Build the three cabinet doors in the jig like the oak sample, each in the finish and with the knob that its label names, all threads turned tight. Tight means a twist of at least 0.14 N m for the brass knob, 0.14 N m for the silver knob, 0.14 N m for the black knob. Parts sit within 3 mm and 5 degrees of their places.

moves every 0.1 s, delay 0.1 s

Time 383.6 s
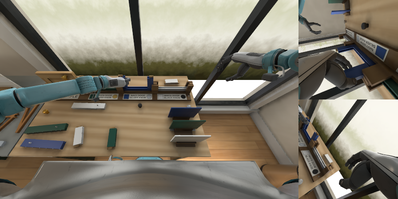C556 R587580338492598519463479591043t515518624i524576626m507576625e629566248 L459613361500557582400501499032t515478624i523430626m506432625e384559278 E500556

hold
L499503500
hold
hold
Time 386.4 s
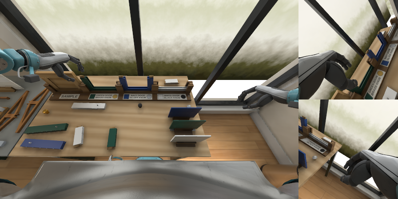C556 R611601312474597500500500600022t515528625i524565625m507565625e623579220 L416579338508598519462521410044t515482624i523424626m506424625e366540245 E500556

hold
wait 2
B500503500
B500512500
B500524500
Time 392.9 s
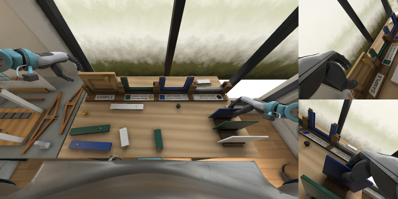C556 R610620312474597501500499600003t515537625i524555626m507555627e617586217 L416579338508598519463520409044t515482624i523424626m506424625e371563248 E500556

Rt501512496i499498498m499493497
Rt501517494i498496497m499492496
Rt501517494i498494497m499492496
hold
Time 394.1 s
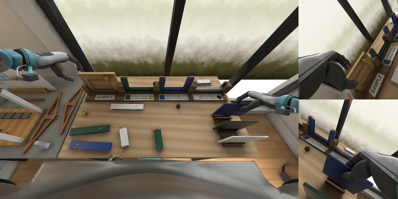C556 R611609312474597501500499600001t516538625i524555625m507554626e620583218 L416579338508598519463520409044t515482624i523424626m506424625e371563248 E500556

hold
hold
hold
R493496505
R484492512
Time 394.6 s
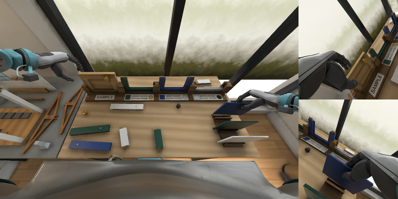C556 R610607312474597501500499600001t516538625i524555625m507554626e620582219 L416579338508598519463520409044t515482624i523424626m506424625e370563248 E500556

R471486522
R461481529
R454477533
R452477535e506488552
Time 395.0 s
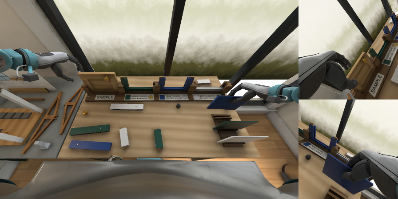C556 R599602320474597500500500600001t516538625i524555625m507554626e624579228 L416579338507598519463520409044t515482624i523424626m506424625e370563248 E500556

R451476536500500501500e495496559
R450476537e483504563
R449476537e473506564
R449476536e467505562
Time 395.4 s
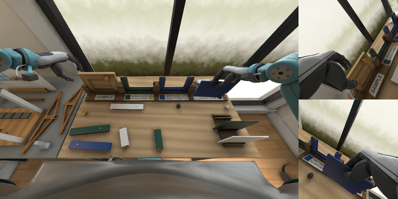C556 R579592335474597500500500600001t516538625i524555625m507554626e623576252 L416579338507598519463520409044t515482624i523424626m506424625e370563248 E500556

R450475537
R451475537
R452477535501499499500
R454481532501499498500
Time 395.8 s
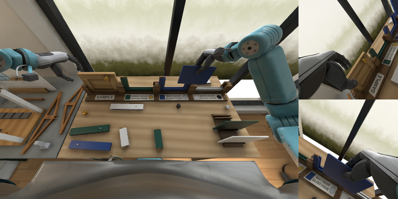C556 R558582350474597500500501600001t516538625i524555625m507554626e607576277 L416579338507598519463520409044t515482624i523424626m506424625e370563248 E500556

R463490525502498496500
R474499516502498494500
R487505508502498495500
R495507503502498496500
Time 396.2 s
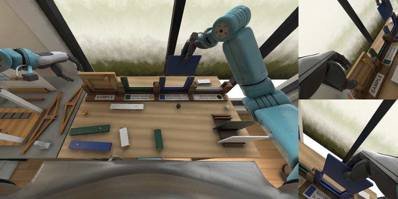C556 R543578361480598500498499600001t516539625i524555625m507554626e594571291 L416579338507598519463520409044t515482624i523424626m506424625e371563248 E500556

hold
R499502500501499499500
hold
hold
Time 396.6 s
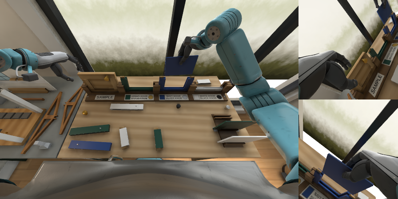C556 R541579362484599502496498600001t516539625i524555625m507554626e592572292 L416579338508598519463520409044t515482624i523424626m506424625e370563248 E500556

hold
R501500500
R501500500500500499500t500515495
hold
R500501500
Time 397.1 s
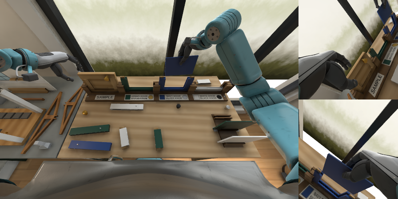C556 R541580362485599502495497600001t516538625i524555625m507554626e592572292 L416579338508598519463520409044t515482624i523424626m506424625e370563248 E500556

R500505500499499500500
R500508500
R499507500500500500500
R497505500
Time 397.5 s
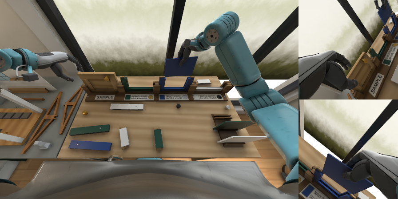C556 R541582362485599501494498600001t515539625i524555625m507554626e592572291 L416579338508598519463520409044t515482624i523424626m506424625e370563248 E500556

R497503500500500501500
R499503500500500503500
R503505500500500505500
R506506500500500506500
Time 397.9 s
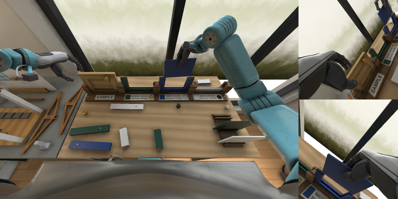C556 R540584362482598501495498600001t515539625i524555625m507554626e592574290 L416579338508598519463520409044t515482624i523424626m506424625e371563248 E500556

R506507500500500505500
R504507500
R502505500500500501500
R501503500
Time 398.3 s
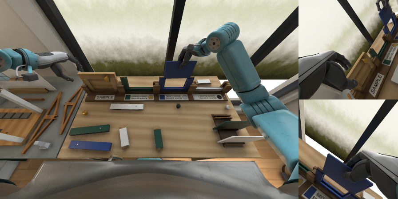C556 R542586362476597501495498600001t515539625i524555625m507554626e595576287 L416579338508598519463520409044t515482624i523424626m506424625e370563248 E500556

hold
hold
hold
R500506500
R500512500
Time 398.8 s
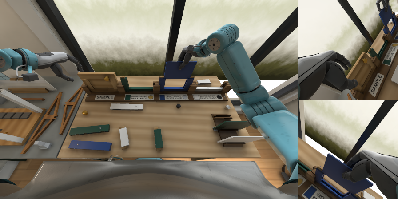C556 R542587362476597501495498600001t515539625i524555625m507554626e595577287 L416579338508598519463520409044t515482624i523424626m506424625e370563248 E500556

R500518499
R500521500
R500523500
R500523500
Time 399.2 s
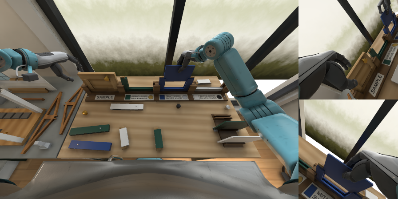C556 R542594362476597501495498600001t515539625i524555625m507554626e595580285 L416579338508598519463520409044t515482624i523424626m506424625e370563248 E500556

R500523500
R500523500501500500500
R499521499
R500519499
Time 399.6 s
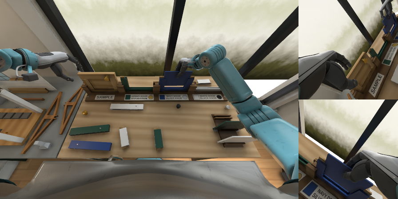C556 R542604362476597502495497600001t515539625i524555625m507554626e595584281 L416579338508598519463520409044t515482624i523424626m506424625e370563248 E500556

R500515500
R500511500
R500508500
R500506500
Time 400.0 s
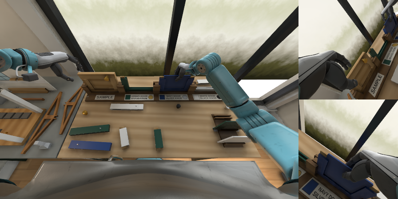C556 R542610362476597502495497600001t515539625i524555625m507554626e595586279 L416579338508598519463520409044t515482624i523424626m506424625e370563248 E500556

R500504500
hold
hold
R500501500500500501500
R500501501500500502500
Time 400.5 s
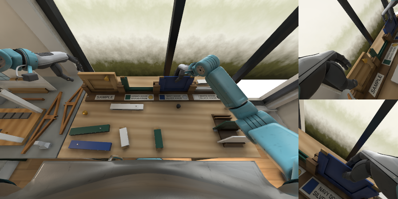C556 R542612362476597502495497600001t515539625i524555625m507554626e595587278 L416579338508598519463520409044t515482624i523424626m506424625e370563248 E500556

R501502501
hold
R500503500
hold
hold
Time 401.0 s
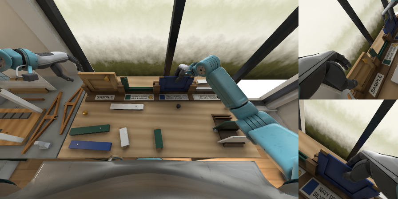C556 R542612362474597502495496600001t516539625i524555625m507554626e595587278 L416579338508598519463520409044t515482624i523424626m506424625e371563248 E500556

Rt500508498i499497499m499496498
R500502500t500499500i500499500m500499500
Ri500501500m500501500
Rt500499500i500502500m500502500
Rt500499500i500503500m500503500
Rt500498500i500503500m500503500
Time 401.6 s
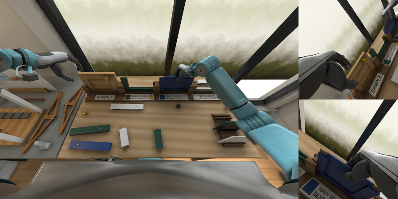C556 R542613362474597502495497600005t516536625i524557625m507556626e595587278 L416579338508598519463520409044t515482624i523424626m506424625e370563248 E500556

Rt500495499i500506500m500506499
R500499500t500496499i500503500
R500495500
R500489499t500499500m500501500
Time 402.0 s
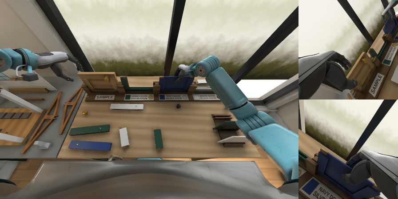C556 R542612362474597502495497600014t515532624i524561625m507561625e595587278 L416579338508598519463520409044t515482624i523424626m506424625e370563248 E500556

R500480499
R501471497t500497500i500503500m500503500
R504464493500499501500t500492500i500509500m500508500
R508460490t500487500i500514500m500514500
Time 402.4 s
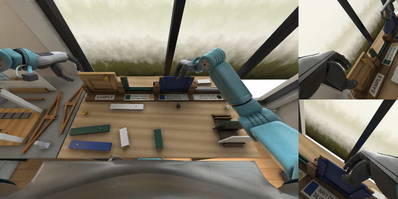C556 R543603361474597502495496600017t515531624i524562625m507563625e596585280 L416579338508598519463520409044t515482624i523424626m506424625e371563248 E500556

R515458488501500502500t500486500i500514500m500514500
R520458490502500503500i500510500
R527469504502500503500
R532481521501499503500
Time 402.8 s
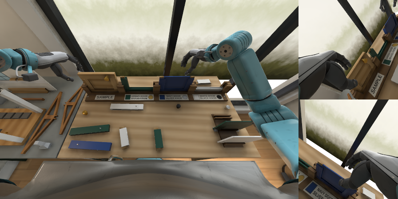C556 R549586357471596504494494600046t515517624i524577625m507578625e601580280 L416579338508598519463521409044t515482624i523424626m506424625e370563248 E500556

R535492536501499503500
R538498543502500502500
R538500545502500502500
R535500542502500502500
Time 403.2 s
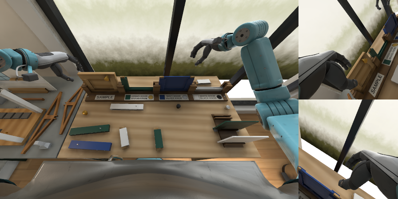C556 R564582372467594505494492600048t515516624i524578625m507578625e603574284 L416579338508598519463520409044t515482624i523424626m506424625e370563248 E500556

R525501532
R516501521501500501500
R508501511501500500500
hold
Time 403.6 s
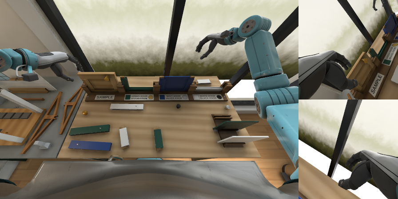C556 R574582384465593506493491599048t515516624i524578625m507578625e599567290 L416579338508598519463520409044t515482624i523424626m506424625e371563248 E500556

hold
hold
B500496500
B500485500
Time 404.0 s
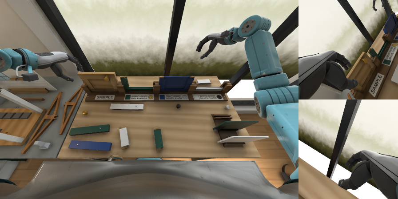C556 R574582385465593507494490599048t515516624i524578625m507578625e599566291 L416579338508598519463520409044t515482624i523424626m506424625e370563248 E500556

B500469501
B501456501
B501448501
B501446501
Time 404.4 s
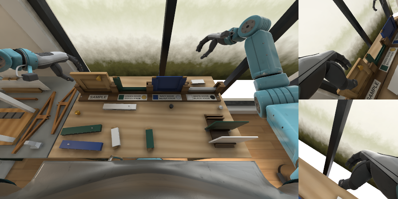C556 R574582385465594507494490599048t515516624i524578625m507578625e596567291 L416579338508598519463521410044t515482624i523424626m506424625e367563248 E500556

B500449502
B500457501
B500470501
B501486500
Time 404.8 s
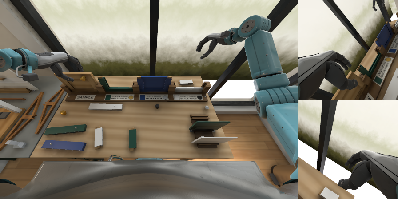C556 R574583385465593507494490599048t515516624i524578625m507578625e596567291 L416579338507598519463520409044t515482624i523424626m506424625e368563248 E500556

hold
hold
hold
hold
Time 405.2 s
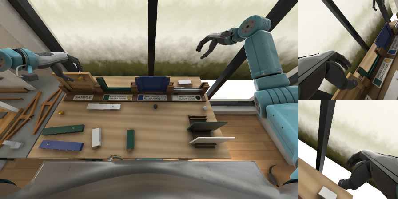C556 R574582385465594507494490599048t515516624i524578625m507578625e600567290 L416579338508598519463520409044t515482624i523424626m506424625e371563248 E500556

hold
hold
hold
hold
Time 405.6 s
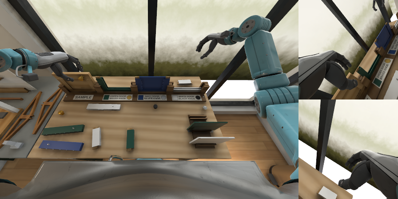C556 R574582385465594507494490599048t515516624i524578625m507578625e599567290 L416579338508598519463520409044t515482624i523424626m506424625e371563248 E500556

R500509500
R500519500
R500535500
R500548500
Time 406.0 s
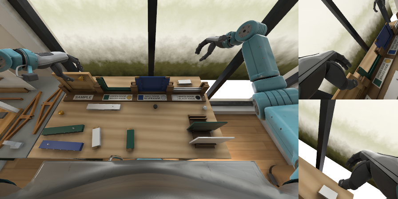C556 R574588385465594507494490599048t515516624i524578625m507578625e599568290 L416579338508598519463520409044t515482624i523424626m506424625e371563248 E500556

R500557499
R501560499
R501558500
R500554500501501500500
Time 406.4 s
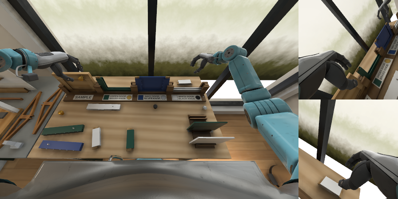C556 R575612384465593507494490599048t515516624i524578625m507578625e596577286 L416579338508598519463520409044t515482624i523424626m506424625e370563248 E500556

R500541499
R500527499
R501512500
hold
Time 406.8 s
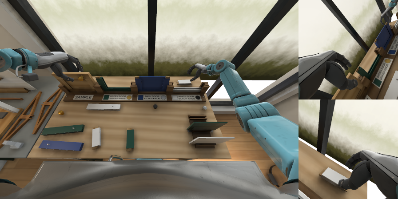C556 R575627384465593508494490599048t515516624i524578625m507578625e592582285 L416579338508598519463520409044t515482624i523424626m506424625e370563248 E500556

hold
R500500500
hold
R500502500
R500507501
R500514501
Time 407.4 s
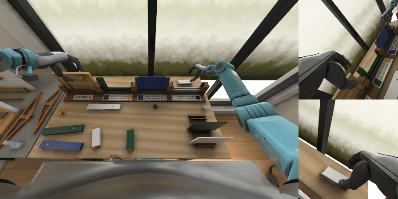C556 R575628384465593508494489599048t515516624i524578625m507578625e592582285 L416579338508598519463520409044t515482624i523424626m506424625e370563248 E500556

R500519501
R500521500
R499519500
R500515500t500507500i500495500m500495500
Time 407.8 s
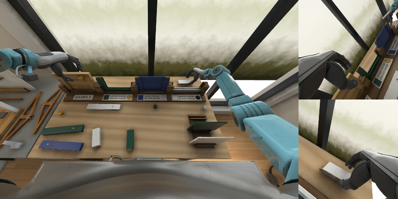C556 R575636384465593508494490599048t515516624i524578625m507578625e589582286 L416579338508598519463520409044t515482624i523424626m506424625e370563248 E500556

R500511501
R500506500i500495500m500495500
R500502500t500505500i500495500m500495500
Rt500504500i500495500m500495500
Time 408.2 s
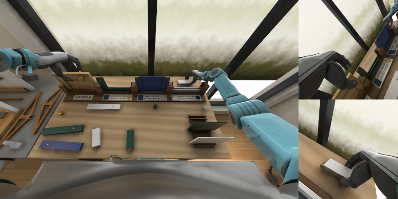C556 R575640384465593508494489599037t515522624i524574625m507573625e587582288 L416579338508598519463520409044t515482624i523424626m506424625e370563248 E500556

Rt500499500i500499500m499500500
Rt500506498i499498499m500498499
Rt501513497i499495499m500496498
Rt501518496i499492499m500493498
Ri499492499
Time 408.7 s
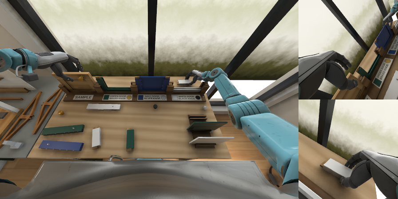C556 R575640384465593508494490599034t515523624i524572625m507572625e586582288 L416579338508598519463520409044t515482624i523424626m506424625e370563248 E500556

R500497500i499491498m499492498
R500493500m499491498
R501486500
R501478500t502516496i499491498m500493498
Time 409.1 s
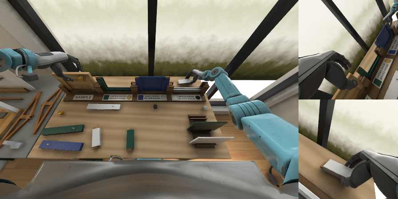C556 R575638384465593508494489599032t515524624i524572625m506570625e587582287 L416579338508598519463520409044t515482624i523424626m506424625e370563248 E500556

R500476500
R499481500
R499488500
hold
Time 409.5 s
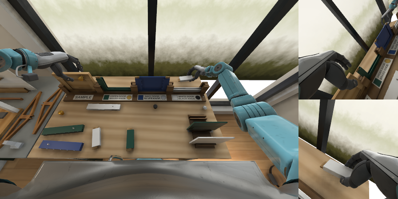C556 R575629385465593508494489599032t515524624i524572625m506570625e591582286 L416579338508598519463520409044t515482624i523424626m506424625e370563248 E500556

hold
hold
R501496497503497497500
R502492494507493493500
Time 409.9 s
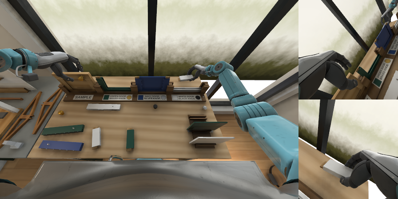C556 R575628384466594508494489599032t515524624i524572625m506570625e591582285 L416579338508598519463520409044t515482624i523424626m506424625e370563248 E500556

R504487488513488488500
R504482484518483483500
R504479481521480480500e529505470
R504478480522479479500
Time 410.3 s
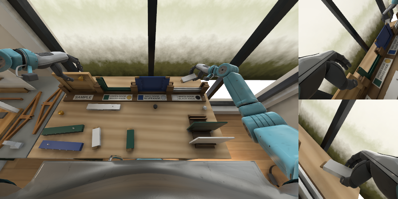C556 R577622380482596523471472592032t515524624i524572625m506570625e598585277 L416579338508598519463520409044t515482624i523424626m506424625e370563248 E500556

R505478480522478479500
R506479481522478479500
R506479481522478479500
R506479481523478479500
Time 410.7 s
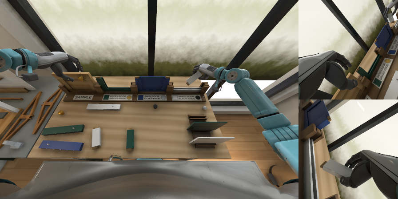C556 R580613372500586551435461565032t515524624i524572625m506570625e610585265 L416579338508598519463520409044t515482624i523424626m506424625e370563248 E500556

R507480481523478479500
R508481481522478479500
R508480481523478478500
R508480482523479478500
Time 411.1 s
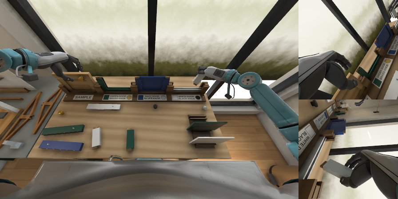C556 R583603365503564576409470528032t515524624i524572625m506570625e619580255 L416579338508598519463520409044t515482624i523424626m506424625e370563248 E500556

R508483483521480480500
R507487485518482482500
R504496490511487487500
R502504495504493493500
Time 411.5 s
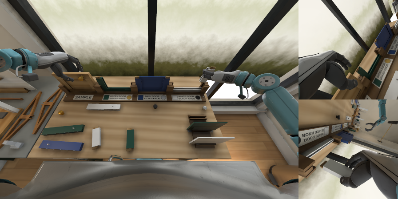C556 R585596359494540591400494497032t515524624i524572625m506570625e621580248 L416579338508598519463520409044t515482624i523424626m506424625e370563248 E500556

R501508499500498497500
R500507500498500499500
R499505500
hold
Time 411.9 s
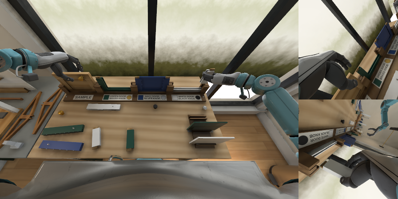C556 R586599358493541591400498493032t515524624i524572625m506570625e621581248 L416579338508598519463520409044t515482624i523424626m506424625e370563248 E500556

hold
hold
R500500501499501500500
R500500501499502499500
R499500501500503498500
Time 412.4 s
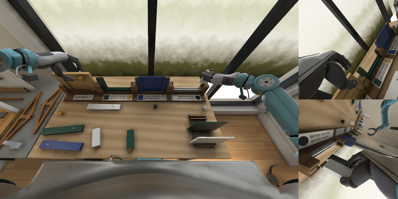C556 R585599358493541591400498494032t515524624i524572625m506570625e621581248 L416579338508598519463520409044t515482624i523424626m506424625e370563248 E500556

R499500501500503498500
R499502501
R500503501499501499500
R500507500
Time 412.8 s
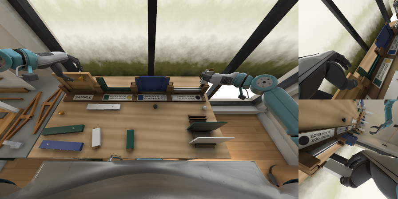C556 R585599359497542591400500497032t515524624i524572625m506570625e621580248 L416579338508598519463520409044t515482624i523424626m506424625e370563248 E500556

R500509500
R499511499
R500510500
R500509500
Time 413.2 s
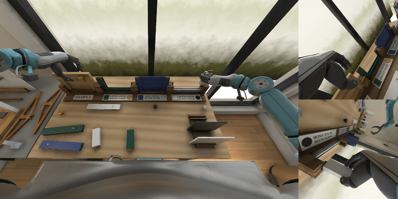C556 R585603359498543590400501498032t515524624i524572625m506570625e620581247 L416579338508598519463520409044t515482624i523424626m506424625e370563248 E500556

R500509500500500500500
R501509499
R502509499
hold
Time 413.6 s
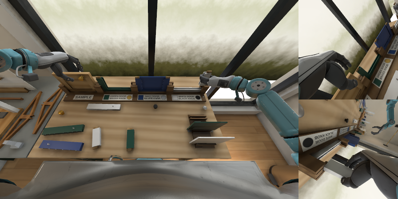C556 R585604359498541591400500498031t512525624i523572625m506571625e619583248 L416579338508598519463521409044t515482624i523424626m506424625e371563248 E500556

hold
hold
R501502499t506515496i499490498
R501498499
R501492500
